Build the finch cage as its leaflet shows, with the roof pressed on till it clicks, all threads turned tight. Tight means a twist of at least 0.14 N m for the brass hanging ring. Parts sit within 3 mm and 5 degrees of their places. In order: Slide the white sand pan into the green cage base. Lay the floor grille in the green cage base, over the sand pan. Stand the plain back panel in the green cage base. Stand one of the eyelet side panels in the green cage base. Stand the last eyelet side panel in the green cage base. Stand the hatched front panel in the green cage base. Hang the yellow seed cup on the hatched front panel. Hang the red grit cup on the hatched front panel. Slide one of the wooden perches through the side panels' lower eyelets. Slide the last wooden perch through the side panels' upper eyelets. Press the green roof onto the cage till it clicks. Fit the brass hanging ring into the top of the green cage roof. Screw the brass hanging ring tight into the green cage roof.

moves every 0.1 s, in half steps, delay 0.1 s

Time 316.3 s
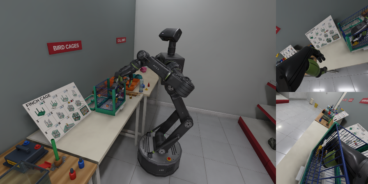C524 R459645518507598483462487408006t515532624i516562625m506543568r490541559l478540554e497593617 L485591459500600500600500497023t515472624i523435626m506434625r490460566l479462559e569576424

Rm500500503l500500502
Rm500500502r500500502l500500502
Rm500500502r500500502
Rm500500502
Rm500500502r500500502l500500502
R499486504m500500502r500500502
R495462505r500500502
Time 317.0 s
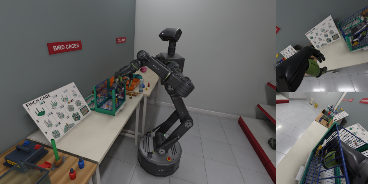C524 R459645518507598483462487408006t515531624i515562625m506543573r490541564l478539559e497593617 L485591459500600500600500497023t515472624i523435626m506434625r490460566l479462559e569576424

R488434507
R484408508r500499501
R486388507e489436502
R491372504
R496380507500504500500
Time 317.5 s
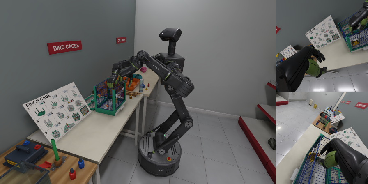C524 R455620519507598483462487408006t515531624i515562625m506543574r490540566l478539559e494580618 L485591459500600500600500497023t515472624i523435626m506434625r490460566l479462559e569576424

R501400513500508500500
R503428530502514500500
R507456551502520500500
R507478574502526500500e512466571
R510490591504532501500e518468580
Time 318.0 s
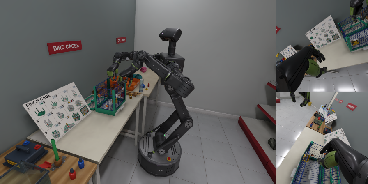C524 R456603529504599484449488415006t515531624i515562625m506543574r490540566l478539559e495568629 L485591459500600500600500497023t515472624i523435626m506434625r490460566l479462559e569576424

R512494606504538501500e525474586
R517498621506542499500e536480599
R515498627506544499500e542484594
R515500619504542499500e543486580
R513506602505538497500
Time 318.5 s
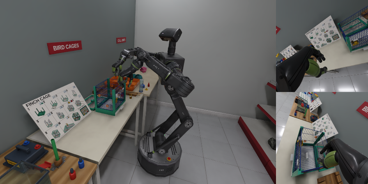C524 R459603560498599487421490440006t515531624i515562625m506543574r490540566l478539559e505563654 L486590459500600500600500497023t515472624i523435626m506434625r490460566l479462559e569576424

R510512580505532497500
R508524561504526499500
R507534551504524499500
R507550547505526497500
R508568545503530497500
